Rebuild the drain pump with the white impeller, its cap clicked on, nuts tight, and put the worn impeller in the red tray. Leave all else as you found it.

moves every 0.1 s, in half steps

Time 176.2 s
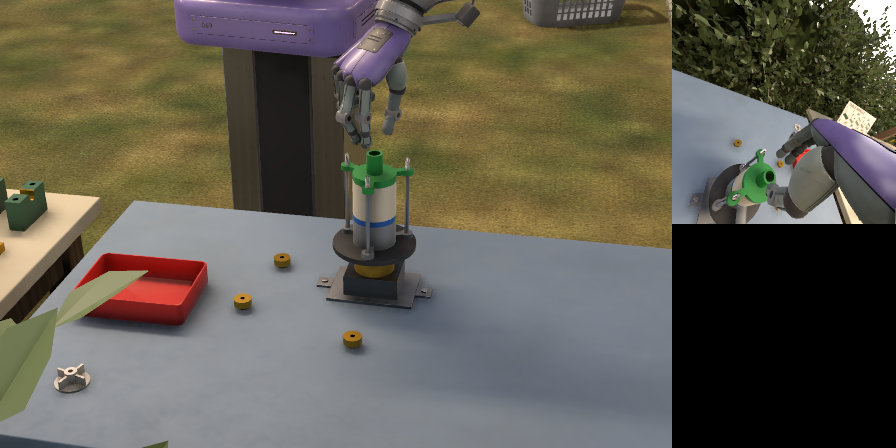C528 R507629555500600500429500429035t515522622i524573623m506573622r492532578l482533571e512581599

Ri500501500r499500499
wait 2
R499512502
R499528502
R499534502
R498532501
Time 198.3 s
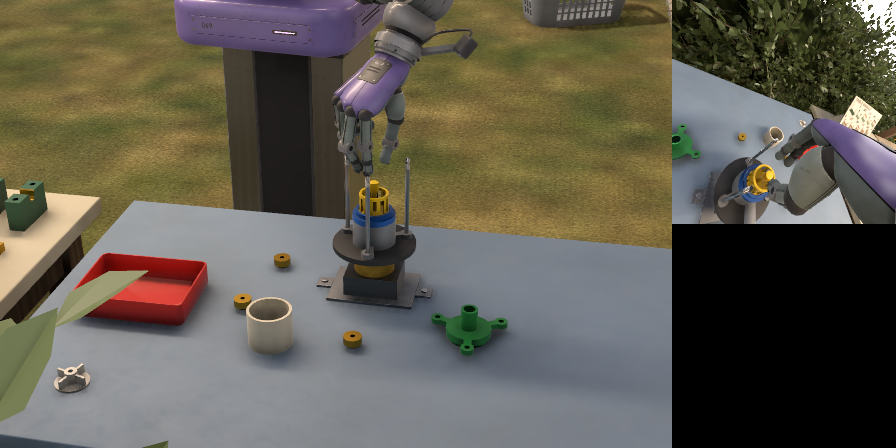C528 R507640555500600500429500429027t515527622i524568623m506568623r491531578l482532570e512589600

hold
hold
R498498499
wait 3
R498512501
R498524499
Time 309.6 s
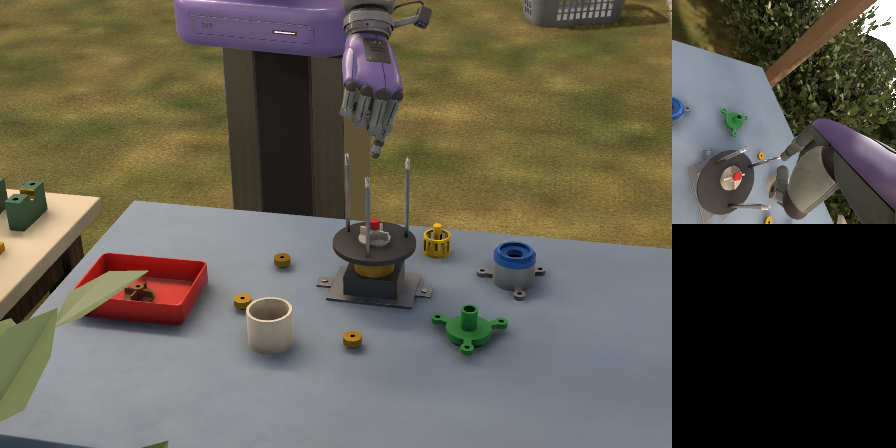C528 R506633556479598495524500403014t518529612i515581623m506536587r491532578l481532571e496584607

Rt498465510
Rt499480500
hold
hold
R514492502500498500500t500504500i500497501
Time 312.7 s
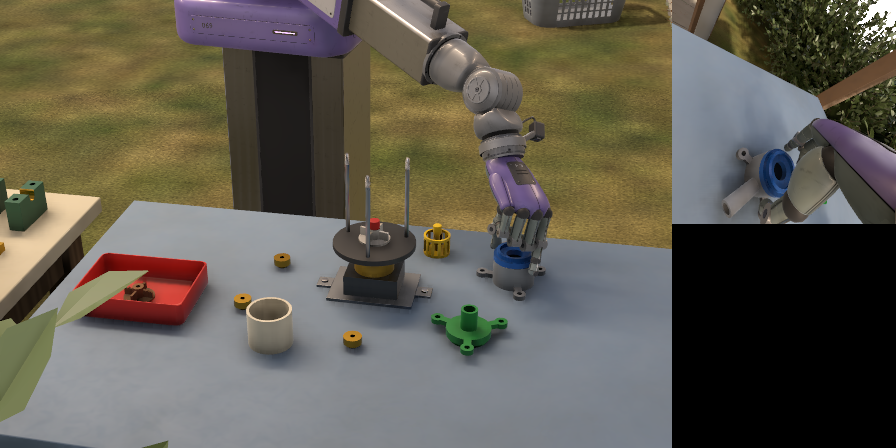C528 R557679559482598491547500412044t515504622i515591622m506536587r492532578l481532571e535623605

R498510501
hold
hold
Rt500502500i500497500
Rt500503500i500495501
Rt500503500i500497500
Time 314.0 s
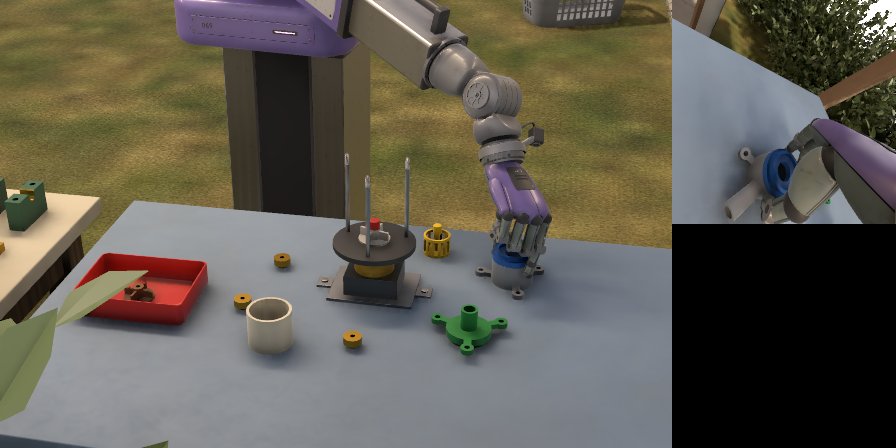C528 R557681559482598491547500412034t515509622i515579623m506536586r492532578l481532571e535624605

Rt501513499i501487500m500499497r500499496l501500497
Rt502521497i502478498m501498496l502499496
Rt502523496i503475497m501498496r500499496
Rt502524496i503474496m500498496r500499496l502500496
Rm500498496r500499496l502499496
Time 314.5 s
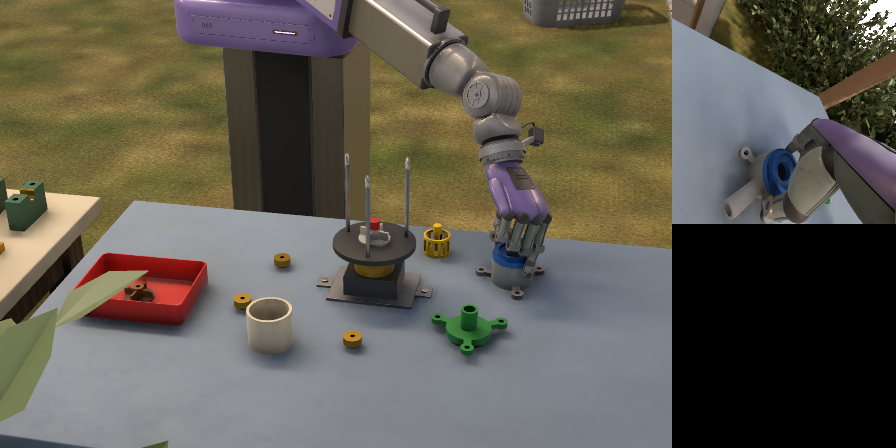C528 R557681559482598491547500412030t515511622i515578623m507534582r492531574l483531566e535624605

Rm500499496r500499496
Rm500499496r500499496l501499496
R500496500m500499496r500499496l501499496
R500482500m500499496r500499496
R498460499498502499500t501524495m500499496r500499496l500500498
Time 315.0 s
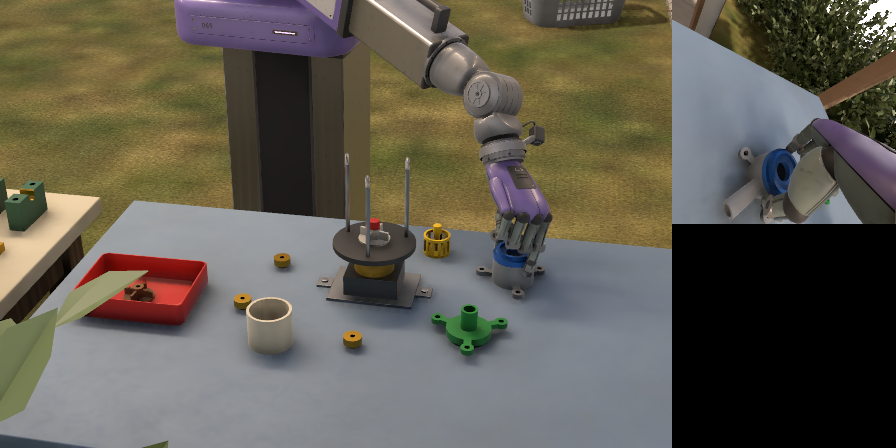C528 R557680558482598491547500412029t515511623i515578623m507532576r492529569l484530560e535623605

R496432499498504499500
R495412497500506500500t501523495m500500497r500500496l500501499
R490398491500508500500
R485392486500508500500m500501498r500500497l501501499
R476390481500508500500
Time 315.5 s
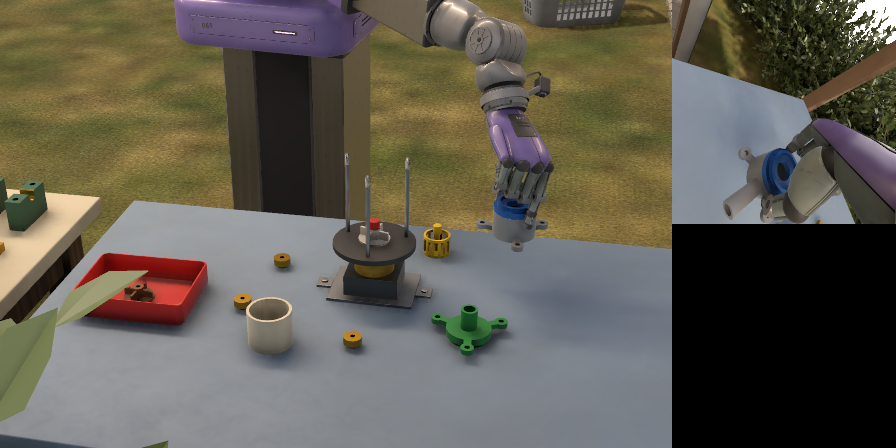C528 R556658557481598491542500409029t515511623i515578623m507532572r492529565l483530558e534605605

R469394477500508500500
R455400473500508500500
R445406473500508500500
R430418477499508502500
R416428481499508502500
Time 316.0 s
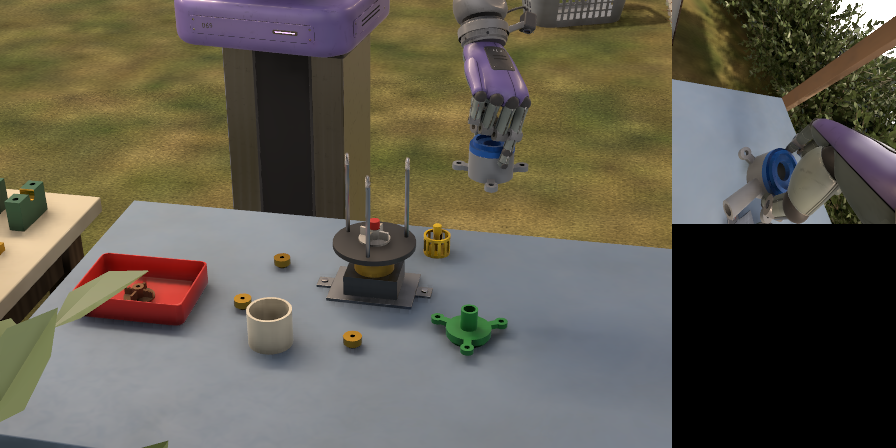C528 R544633550481598493535500407029t515511623i515578623m507532571r492528565l483531557e526584600

R404446488500508500500
R397462499500508500500
R394480511500508500500
R395494519499508502500
R409506523499508502500
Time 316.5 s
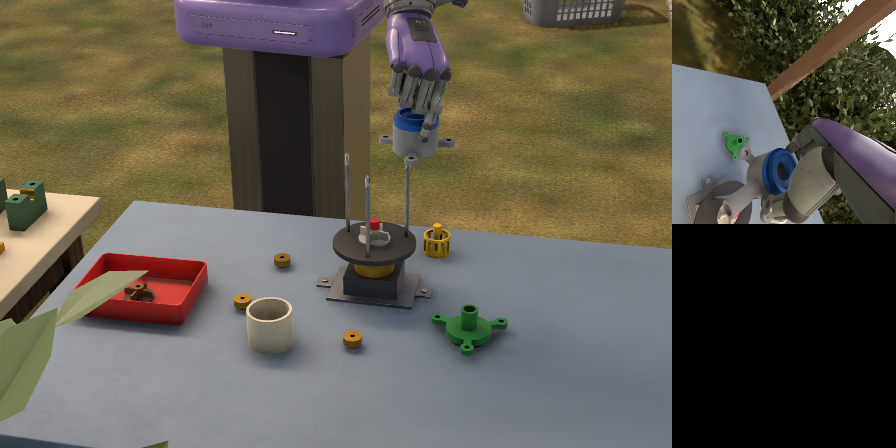C528 R518625550481598494529500404029t515511623i515578623m507532571r492528565l483531557e505577602

R429514524
R454520519502504501500
R476520512
R490512506500502500500
hold
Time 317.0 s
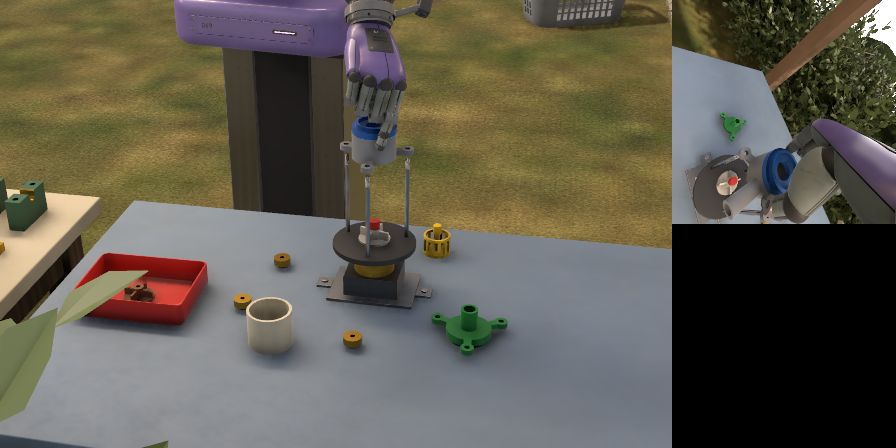C528 R507629554480598495526500403029t515511623i515578623m507532571r492528565l483531557e496581606

R498498501
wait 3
R499500502502500501500
R498504501504500499500
R498508499
R498506499
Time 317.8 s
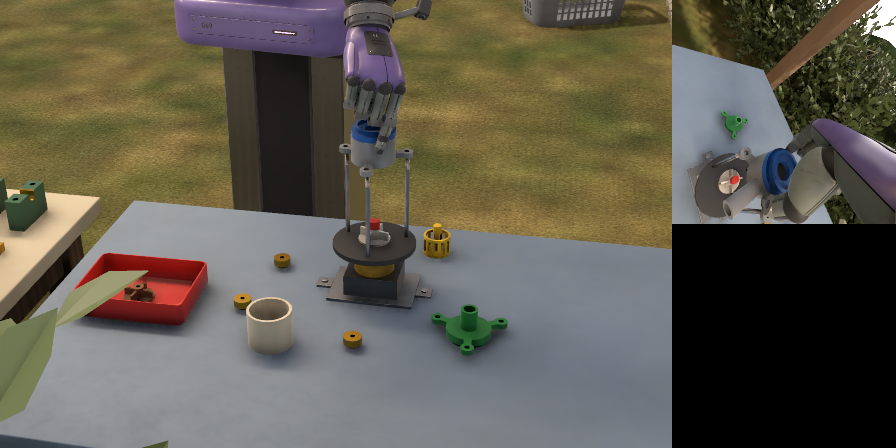C528 R507631554480598497526502403029t515511623i515578623m507532571r492528565l483531557e496582605

R499504502
R498504501
R498506501
R498508501
R499508502
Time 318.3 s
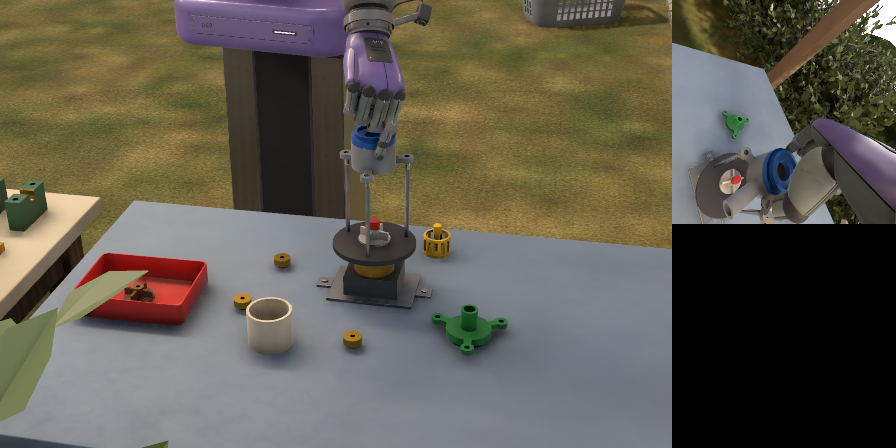C528 R507633554480598497526502403029t515511623i515578623m507532571r492528565l483531557e496583605

R499508502
R498508501
R498504501
hold
hold
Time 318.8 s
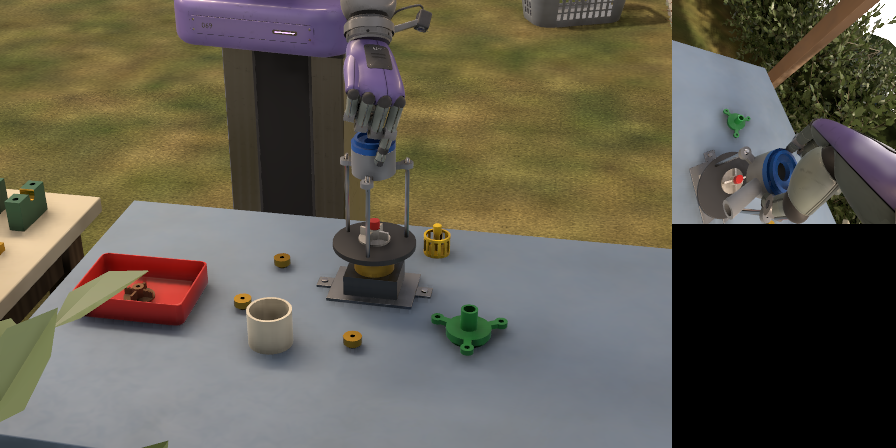C528 R507635554480598497526502403029t515511623i515578623m507532571r492528565l483531557e496585605

R499514502
R498532501
R498546501t500523495m500500499r499500498
R498560501
R497568503
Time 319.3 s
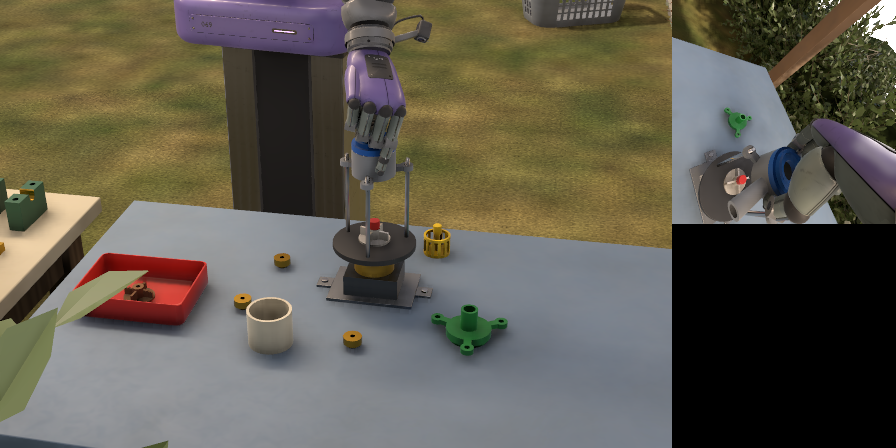C528 R507638554481598495526500403029t513511622i515578623m507533570r492528564l483531557e497589605

R499502496500500500500
R500504494
hold
R499504496
hold
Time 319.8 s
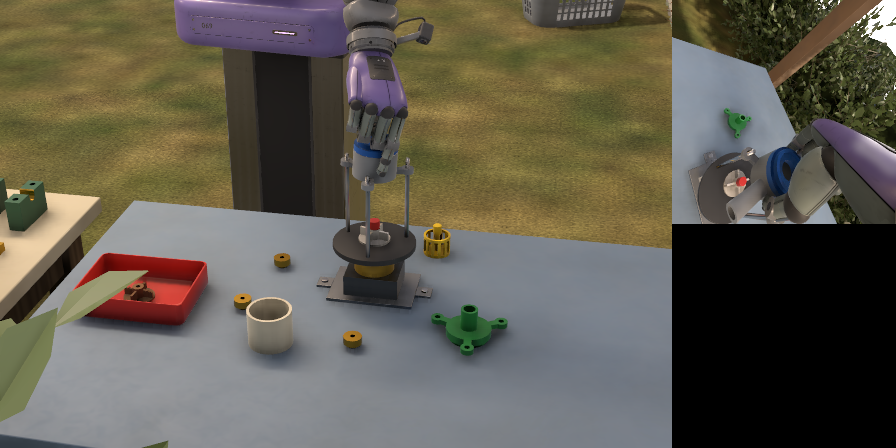C528 R508638554480598495526500403030t513510623i516577623m507532570r492528564l483531557e497589605

hold
R496500499
R498498501
hold
R498498501
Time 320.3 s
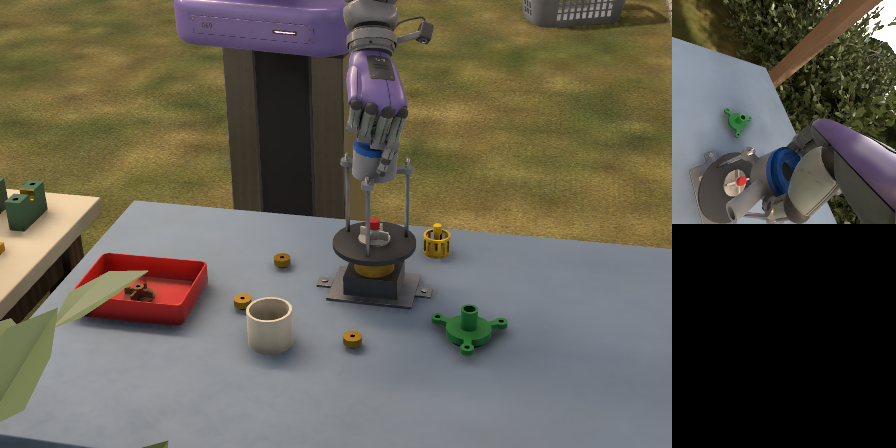C528 R508638554480598495526501403030t513510623i516577623m507532570r492528564l483531557e497588605

R496496501499500498500
R495494503499502496500
R495494503502502494500
R495494503502502492500
hold
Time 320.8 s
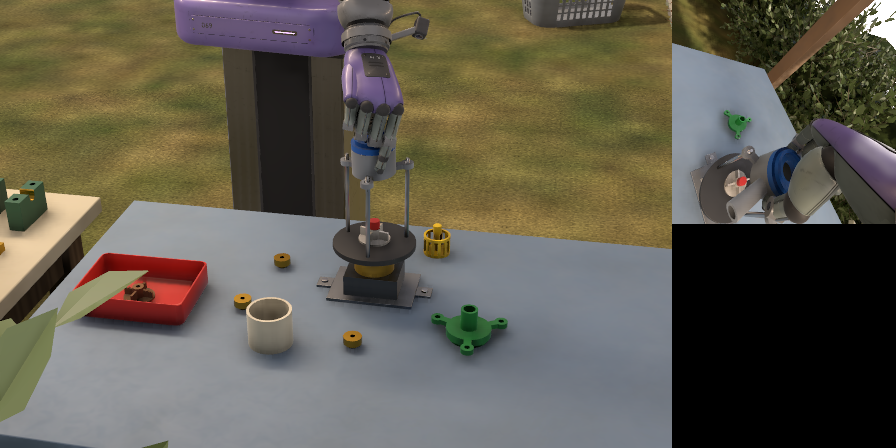C528 R507637554484599496525500403030t513510623i516577623m507532570r492528564l483531557e495588605

hold
hold
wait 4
R499498502503500505500
R499498502504500509500
R499500502
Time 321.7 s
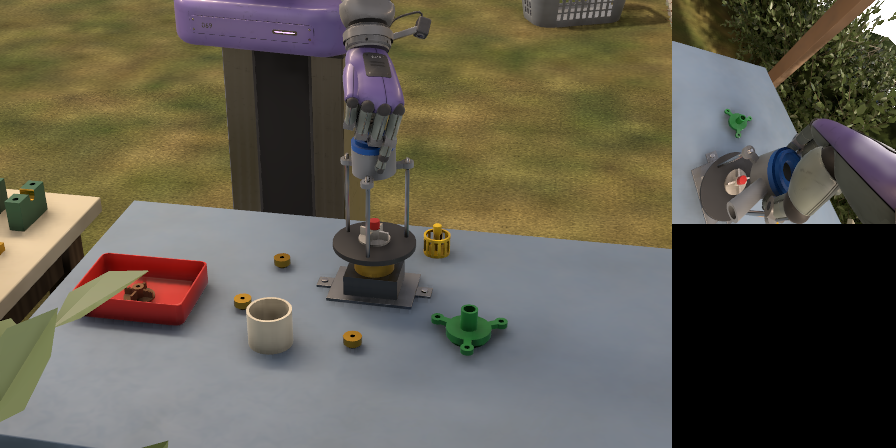C528 R507637554481598498525502403030t513510623i516577623m507532570r492528564l483531557e496587604

R497502503
R497504503
R498504501
R498504501
R498506501
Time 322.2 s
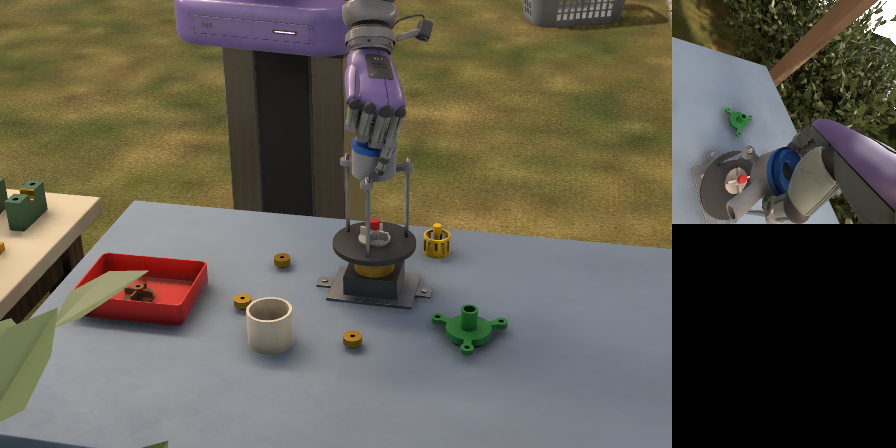C528 R507638554481598497525502403030t513510623i516577623m507532570r492528564l483531557e497588605

R498508501
R498498501500500500500
R496496501
hold
hold
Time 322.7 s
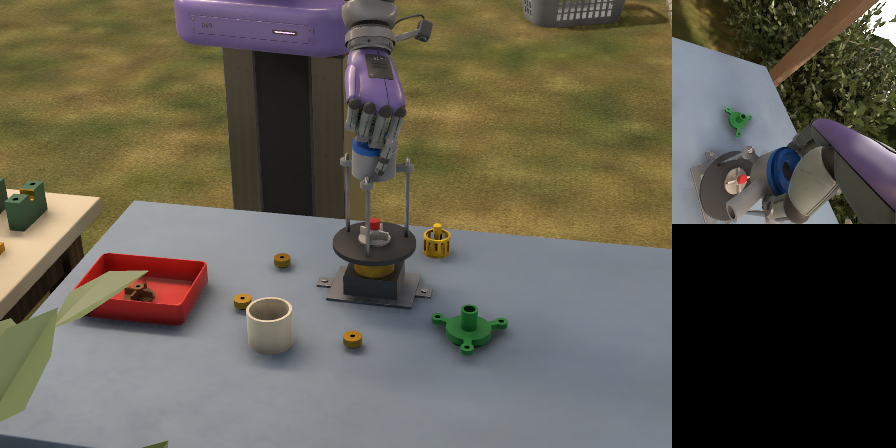C528 R507638554481598497525502403030t513510623i516577623m507532570r492528564l483531557e497588605

hold
hold
R498500501502500501500
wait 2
R498502501
hold
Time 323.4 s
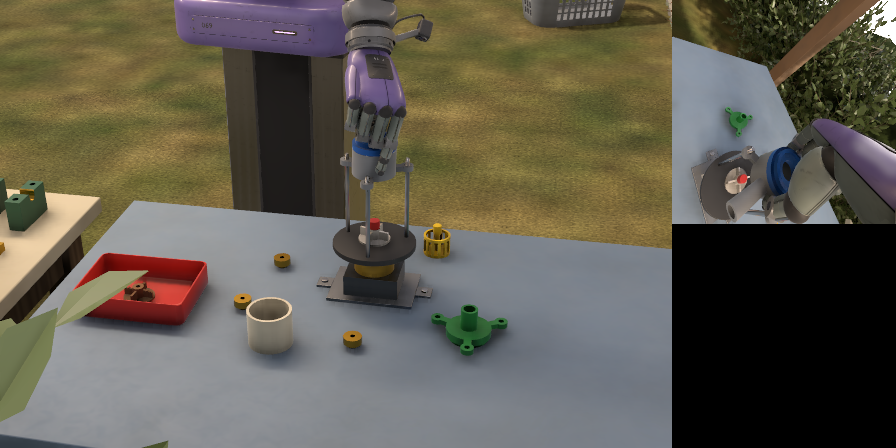C528 R507638554480598497525502403030t513510623i516577623m507532570r492528564l483531557e497588605

R497502503
R495504503
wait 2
R494504498
R496504499
hold
R498504499
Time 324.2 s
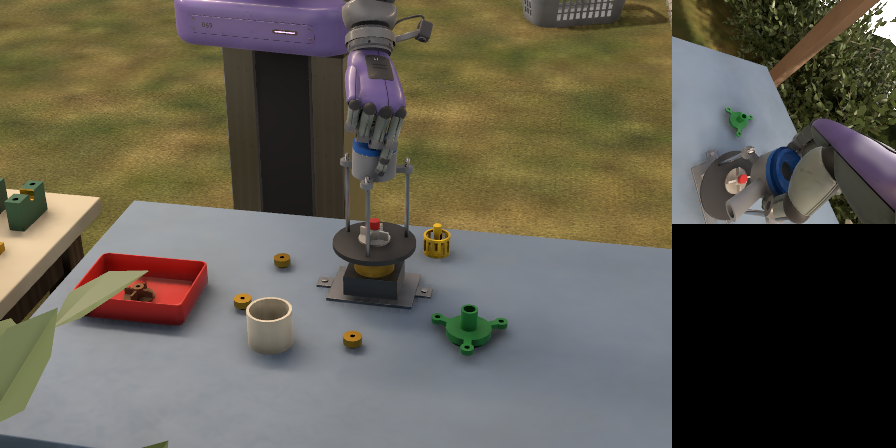C528 R507638554480598497525502403030t514510623i516577623m507532570r492528564l483531557e497588605

R498504501
hold
hold
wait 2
R498500499
hold
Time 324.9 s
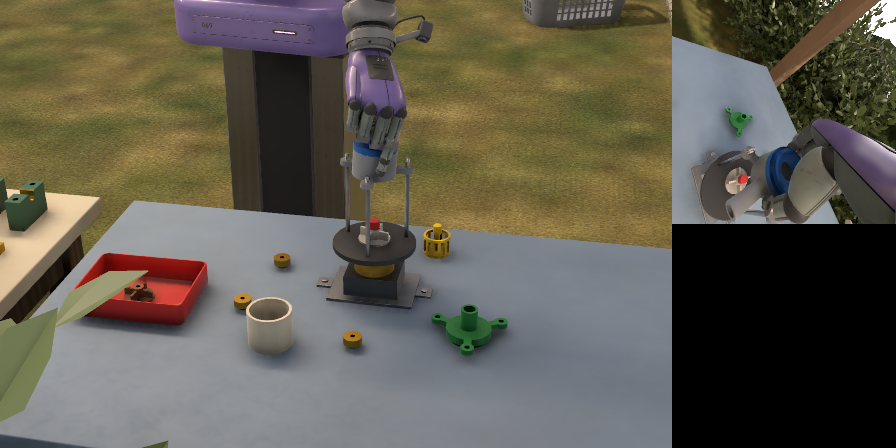C528 R507638554480598497525502403030t514510623i516577623m507532570r492528564l483531557e497588605

R500500500
hold
hold
R498502501
R498504501
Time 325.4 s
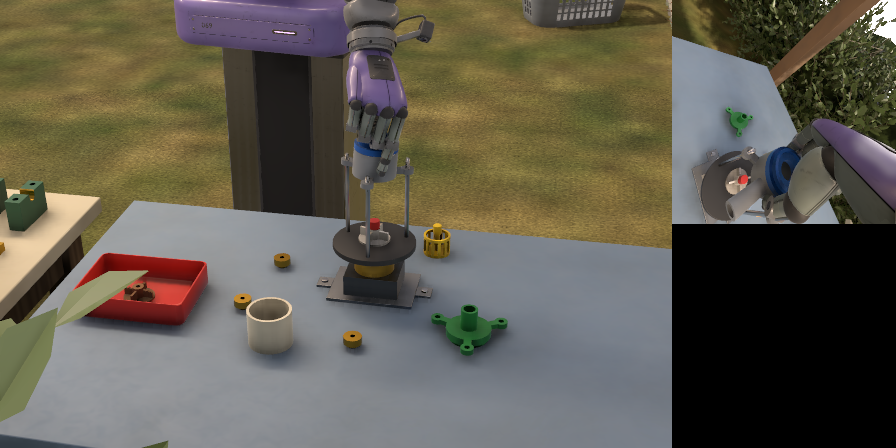C528 R508638554480598497525502403030t514510623i516577623m507532570r492528564l483531557e497588605

Rt500524495
hold
hold
R496500499502500499500
R496498499503500497500
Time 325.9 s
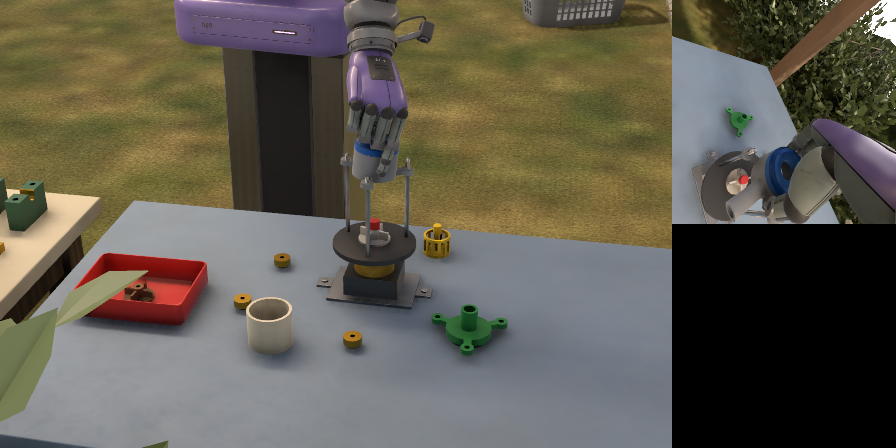C528 R508638554480598497525502403030t513510623i515577623m507532570r492528564l483531557e497588605

R496498499502500494500
R496498501502498494500
hold
R499496502501496498500
R499496502500496500500
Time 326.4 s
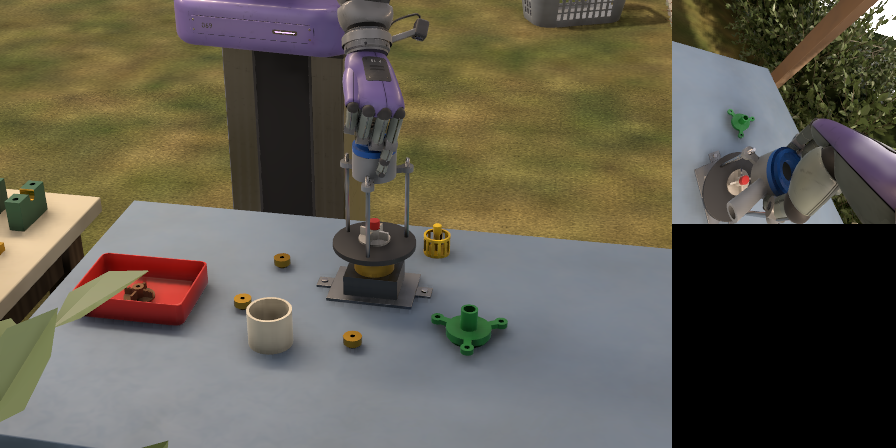C528 R507638554484599498527503404030t513511623i516578623m507532570r492528564l483531557e495588604

R498498501500496500500
R498498501500496500500
R498498501500494500500
hold
hold
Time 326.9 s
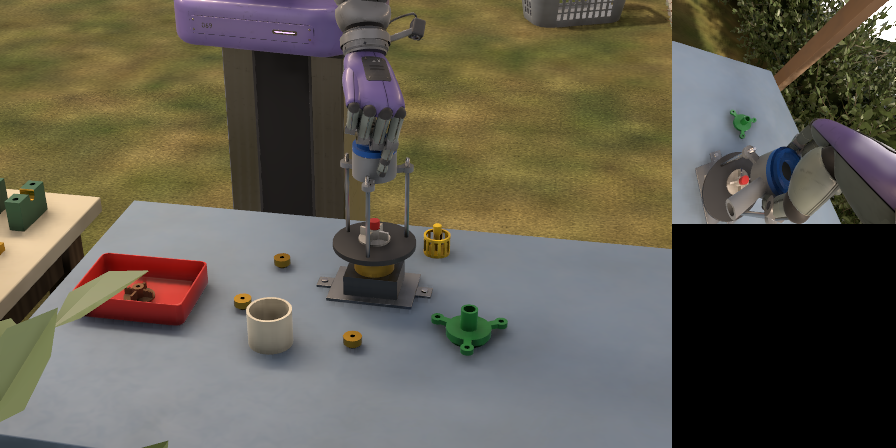C528 R507638554483599498530503405030t514510623i515577623m507532570r492528564l483531557e494588604

R499498502
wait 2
R499500502
R499502502500502500500
R498502501500504500500
R498502501500504500500
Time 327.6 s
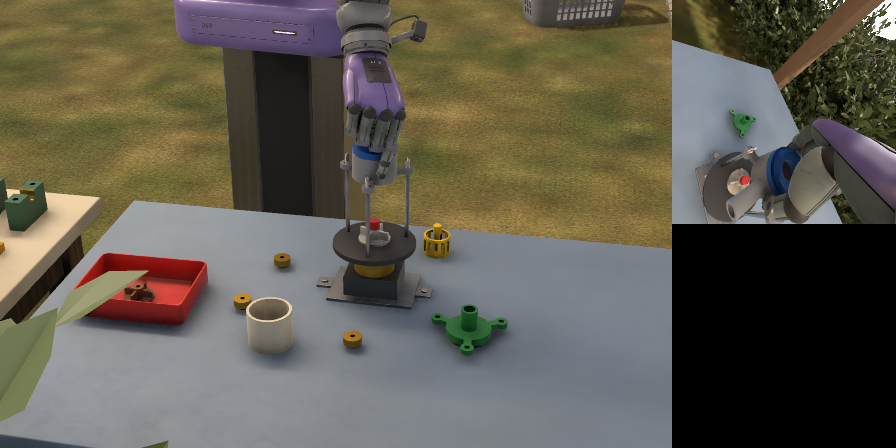C528 R507639554483599498528503404030t513510623i515577623m507532570r492528564l483531557e495588604

R498504501500504500500
R499508502
R499510502
R499510502
R498510501
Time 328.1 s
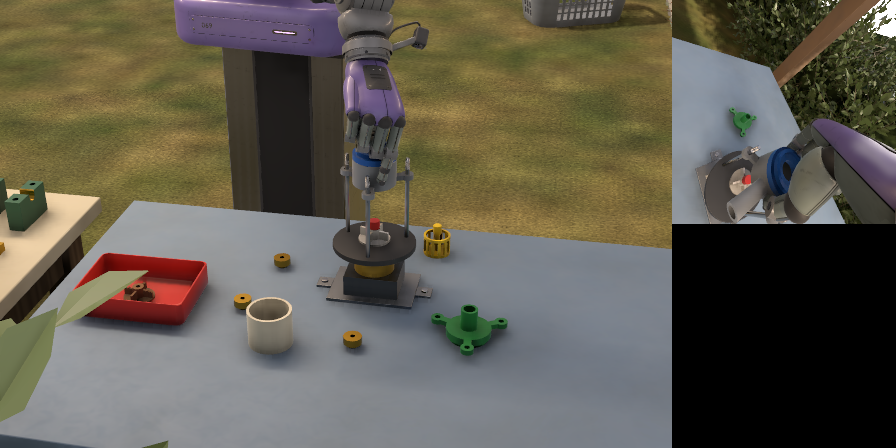C528 R507642554483599498527503404030t513510623i516577623m507532570r492528564l483531557e495590604

R498510501
R498508501
R499508502
R499510502
R499510502
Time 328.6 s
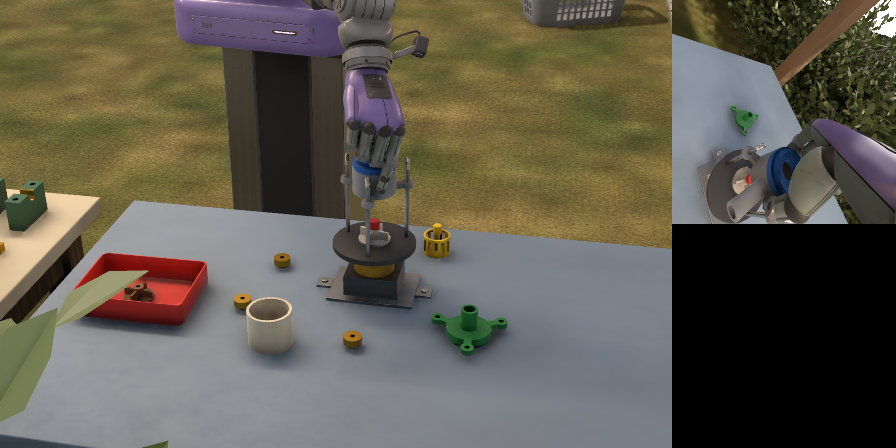C528 R507645554483599498527503404030t513510623i516577623m507532570r492528564l483531557e495593604

R498510501
R498510501
R498510501
R499510502
R499508502
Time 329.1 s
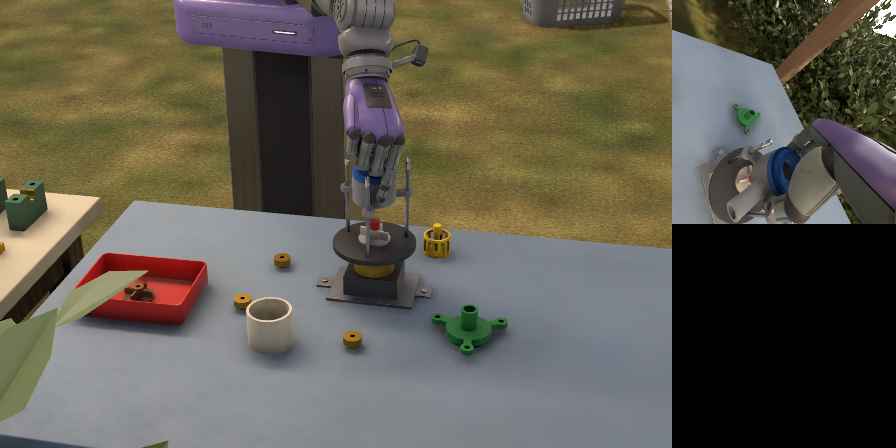C528 R507648554483599498527503404030t513510623i516577623m507532570r492528564l483531557e495595604

R498508501
R498510501
R498510501
R499510502
R499510502
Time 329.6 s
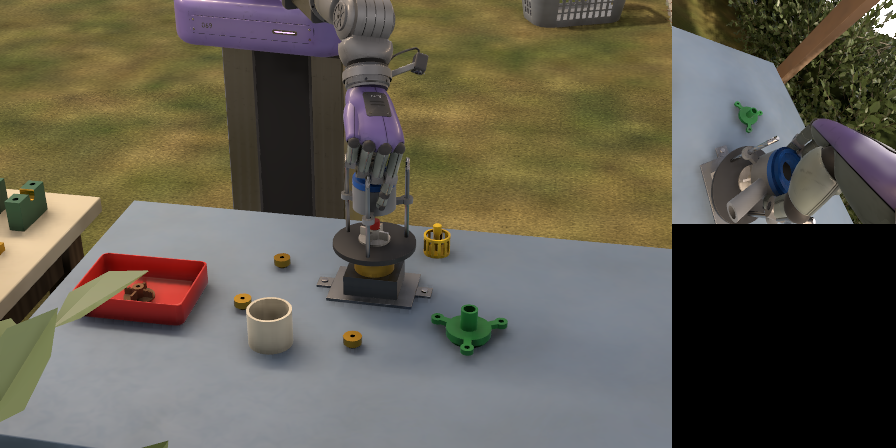C528 R507651554483599498527503404030t513510623i516577623m507532570r492528564l483531557e495598604

R499510502
R498508501
R498510501
R498510501
R499510502
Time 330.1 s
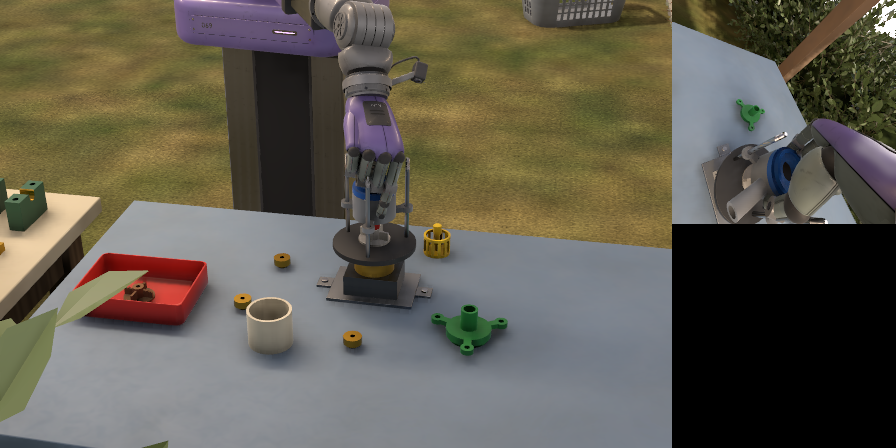C528 R507654554483599498527503404030t513510623i516577623m507532570r492528564l483531557e495600604

R499510502
R499510502
R498508501
R498508501
R498510501
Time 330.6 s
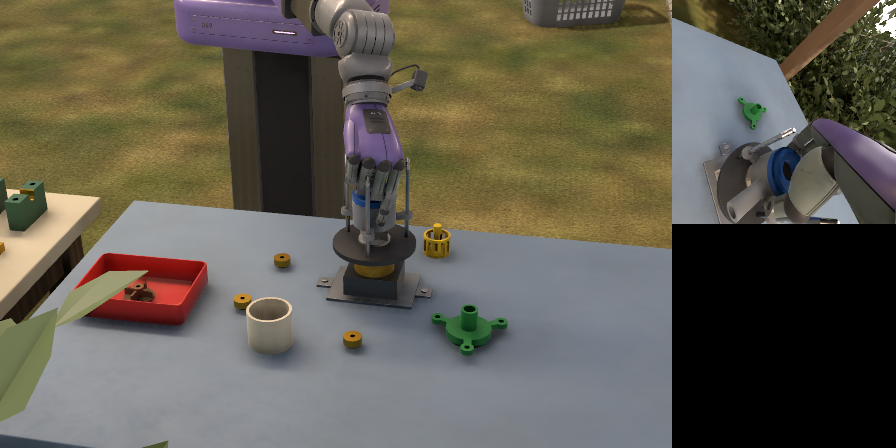C528 R507657554483599498527503404030t513511623i516578623m507532570r492528564l483531557e495603604

R499510502
R499512502
R499512502
R498512501
R498512499502500499500
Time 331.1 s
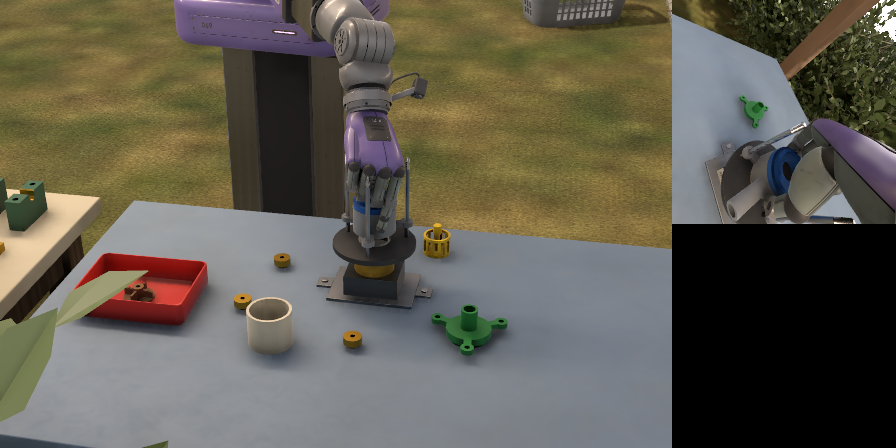C528 R507660554483599497527502404029t513511623i515578623m507532570r492528564l483531557e495605604

R498512499
R498514499
R498514499
R498510499
R498506499
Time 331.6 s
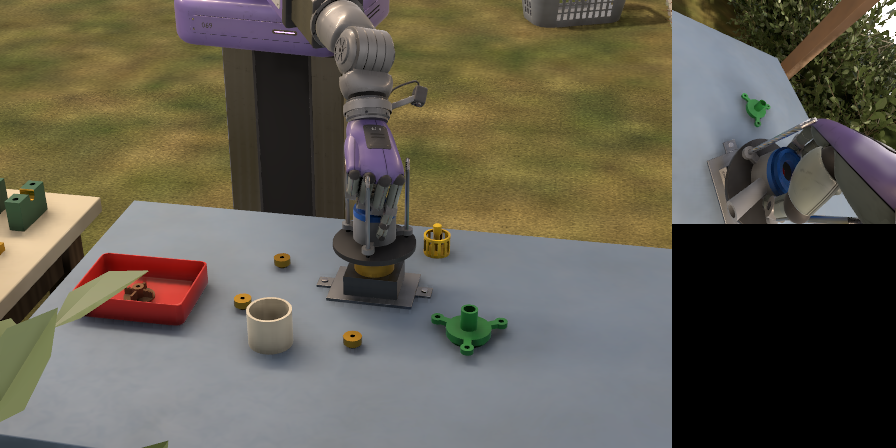C528 R508662554484599497527501404029t513511623i515578623m507532570r492528564l483531557e495608605

R496506499
hold
R498504499
hold
hold
hold
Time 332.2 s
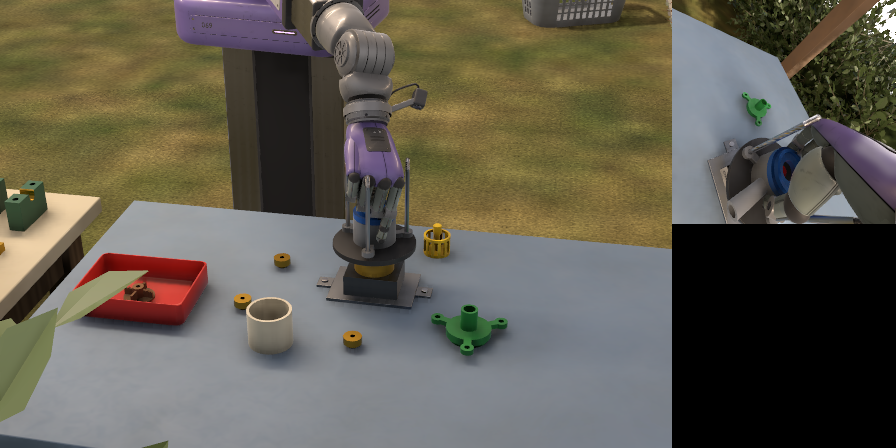C528 R508663554484599497527501404029t513511623i515578623m507532570r492528564l483531557e495609605

R498500499501502504500
R500500500498504508500t500518497i502480498
Rt500506500i501493500r500500499l501500500
Rt501500500i499500500r500500501l501500500
Rt501500500i500501500r499500500l500500501
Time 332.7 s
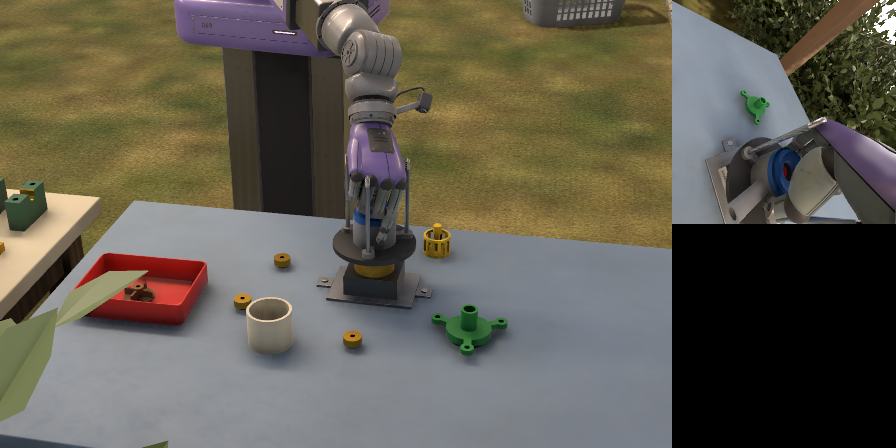C528 R508664554480598496525501403031t512509623i516579623m507532570r492528564l483531556e497609605

R498498501499500502500t501500500r499500500l500500501
Rt500499500i500501500r500500499
R499498502500500500500t500497500i500502500
Rt500495499i500508499m500501505r500500503l501500503
R498498501t501493499i500511499m500502509r500501506l500500505
